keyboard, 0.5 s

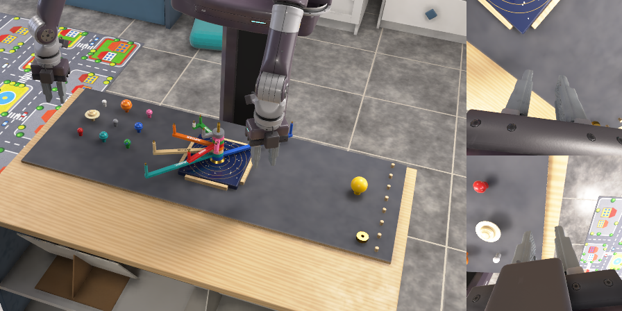R -470 1074 1431, 1 100 0, -100 1 7, 31. L 122 1013 1119, 0 100 1, 96 0 26, 34. Base. Camera 1156, 3 67 75, 100 -5 0

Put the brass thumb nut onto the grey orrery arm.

L> d81 f38 s68 q47 z5
